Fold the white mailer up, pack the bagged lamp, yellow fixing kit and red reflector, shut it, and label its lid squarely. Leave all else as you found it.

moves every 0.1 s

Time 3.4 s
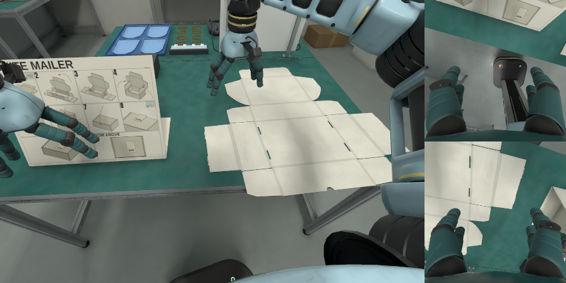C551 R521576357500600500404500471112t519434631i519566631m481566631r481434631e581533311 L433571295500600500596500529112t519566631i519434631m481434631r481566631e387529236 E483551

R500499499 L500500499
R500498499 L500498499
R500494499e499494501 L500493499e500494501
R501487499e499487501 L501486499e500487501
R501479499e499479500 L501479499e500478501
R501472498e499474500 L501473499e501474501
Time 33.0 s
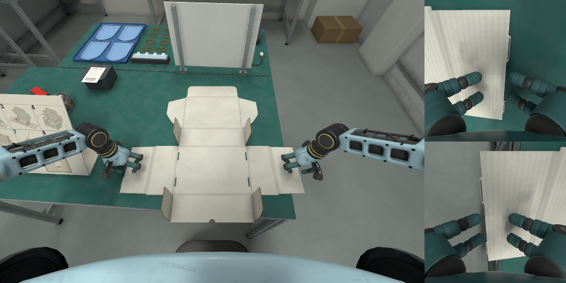C558 R584669321486599500401486501037t519474611i519526611m481526611r481474611e621567268 L425669323514599498401514501037t519526611i519474611m481474611r481526611e387574265 E500557

L500504499
Lr500501500
hold
Lr500502501
hold
R497499499 L504501499
R493499500 L508501499r500503502
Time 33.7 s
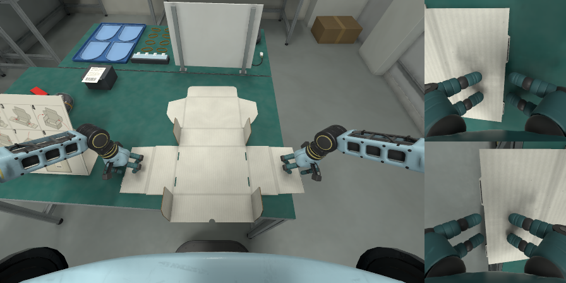C558 R584670321486599500401486501037t519474611i519526611m481526611r481474611e620568269 L425670323514599499401514501036t519526610i519474611m481474611r481525610e388575266 E500557

R490499500 L511501499t500501501
R489499500 L512501499
R492498499 L510500499
R494497499r500501499 L507499499
R496494500 L506497499
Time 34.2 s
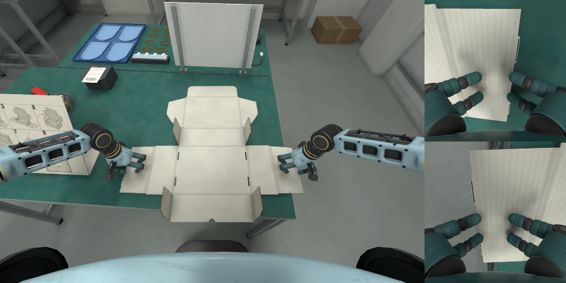C558 R581670321486599500401486501037t519473611i519526611m481526611r481473611e620568270 L428669323513599499401513501037t519527611i519474611m481474611r481527611e388575267 E500557

R497490500t500501499 L505492499
R496483500 L506485499
R494476499r500502498 L507476499
R490471499t500502498 L511471499t500498498r500499498
R486469499 L515468499t500497497r500498498
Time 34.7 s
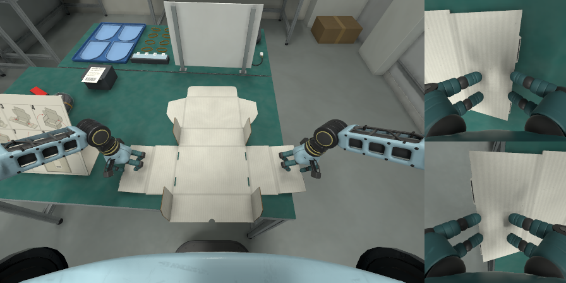C558 R581663321487599500401487501037t519473612i519526611m481526611r481473612e622565267 L429663323513599499401513501039t519528613i519474611m481474611r481529613e387573265 E500557

R481469499r500503497 L520468499r500498497
R478471499t500502498e500490503 L523471499t500497497r500498497
R481480500t500502498 L520480499t500497497r500498497
Rt500502498 L514490499
Lt500498498r500499498
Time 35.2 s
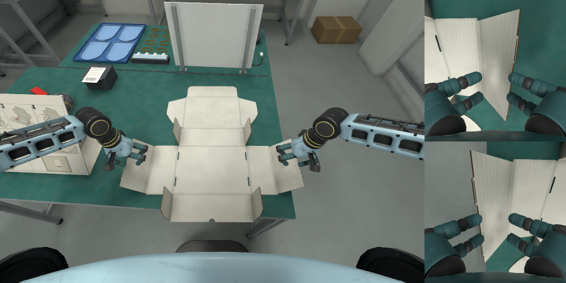C557 R575653322487599500401487501035t519475610i519526611m481526611r481475610e623562268 L434652323513599499401513501035t519525610i519474611m481474611r481526610e386570266 E500557

Lt500499499
hold
Rt500500501 Lt500500501
R500504500r500500501 L501504499t500501501r500501501
R505509500t500499501 L496509499
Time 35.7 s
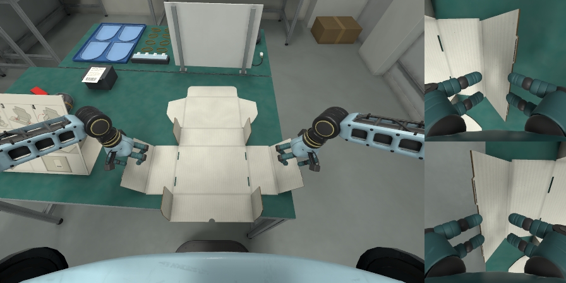C557 R575652322487599500401487501036t519474610i519526611m481526611r481475609e622562268 L435652323513599499401513500035t519525609i519474611m481474611r481525610e386570266 E500557

R509514500r500500501 L491514499t500501501
R511517500 L489517499
R512516499 L489517499
R512512499r500501500 L489513499t500500501
R511504499r500501500 L490503499
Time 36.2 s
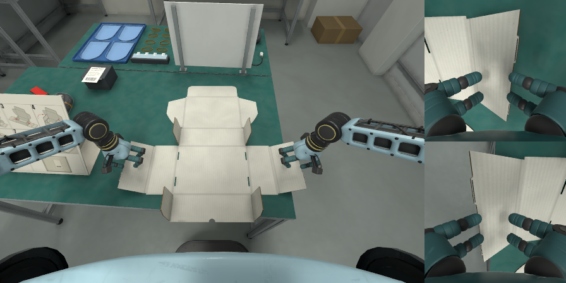C558 R579658321486599500401486501036t519474610i519526611m481526611r481474611e623563267 L430658323514599499401514501036t519526610i519474611m481474611r481526611e386571264 E500557

R508490499500500499500 L492490499501500501500
R502478499500500498500r500499500 L498478498501500503500
R493471499500500496500r500499500 L508471498500500504500
R484469499500500495500 L517468499500500504500t500500499e501490507
R477468500500500495500 L523467500500500505500
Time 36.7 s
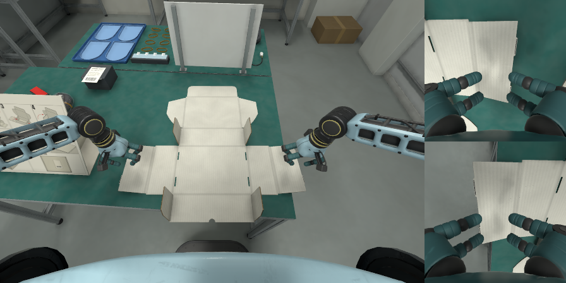C558 R579651321489599500401489501036t519474610i519526611m481526611r481474611e624561265 L431651323511599499401511501036t519526611i519474611m481474611r481526610e385569263 E500557

R477472500500500496500 L522472500500500504500
R484481499 L515482499
L508491499
hold
hold
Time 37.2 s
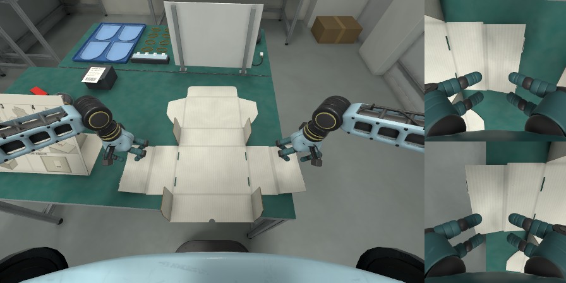C558 R573643321493600500400493501036t519474610i519526611m481526611r481474611e623559267 L436643323507600500400507501036t519526610i519474611m481474611r481526610e386567266 E500557

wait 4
R500500498
L500499499
hold
hold
R500499499
hold
hold
Lt500504506i500496505m500496505r500504506
Lt500516516i500484516m500484516r500516516
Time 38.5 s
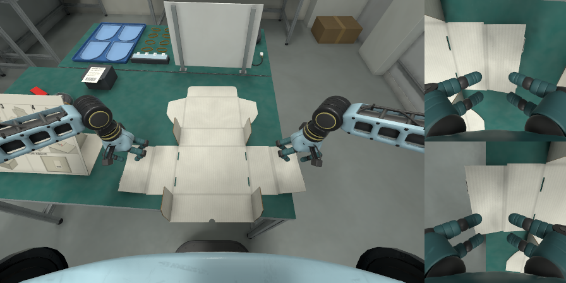C558 R573643321493600500400493501036t519474610i519526611m481526611r481474611e623559267 L436643323507600499400507501038t519527612i519473612m481473612r481527611e386567266 E500557

Lt500529520i500470520m500470520r500530520
Lt500532513i500466514m500466514r500534514
Lt500521506i500478507m500478507r500522507
Lt500509501i500487501m500487501r500514501
Lt500505500r500506500
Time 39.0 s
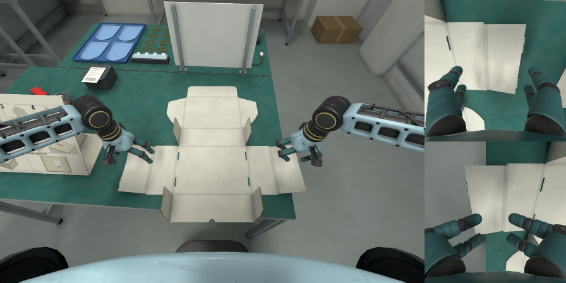C558 R573643321493600500400493501036t519474610i519526611m481526611r481474611e623559267 L436643323507600499400507501110t519563632i519437632m481437632r481563631e386567266 E500557

hold
hold
Rt500496506i500504506m500504506r500496506
Rt500484515i500516515m500516515r500484515
Rt500471519i500530519m500530519r500470519
